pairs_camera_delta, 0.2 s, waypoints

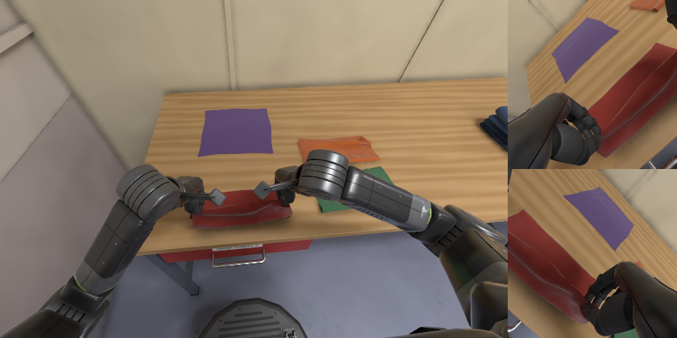R 80 83 567, 3 71 70, -26 -67 70, 0, tips 17 44 121, 21 58 124, 5 58 124, -13 55 122, -28 57 109. L -144 104 551, -1 71 70, -7 70 -71, 0, tips 15 -44 122, 20 -57 126, 4 -55 124, -13 -50 122, -27 -52 109. Base. Head -6 49. Camera 1389, 0 -64 -77

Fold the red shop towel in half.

R: position x=+2 y=+19 z=-12 rotation rx=-2.0 ry=-0.7 rz=-1.5 thumb thumb_x=+0 thumb_y=+9 thumb_z=-4 index index_x=-1 index_y=-7 index_z=-2 middle middle_x=+0 middle_y=-3 middle_z=-1 ring ring_x=+0 ring_y=+1 ring_z=+0 little little_x=+0 little_y=+0 little_z=+0 | L: position x=+1 y=+18 z=-10 rotation rx=-2.0 ry=+0.5 rz=+1.1 thumb thumb_x=+1 thumb_y=-12 thumb_z=-5 index index_x=+0 index_y=+12 index_z=-4 middle middle_x=+0 middle_y=+3 middle_z=-1 ring ring_x=+0 ring_y=+0 ring_z=+0 little little_x=+0 little_y=+0 little_z=+0 | base forward=+0 left=+0 turn_left=+0.0
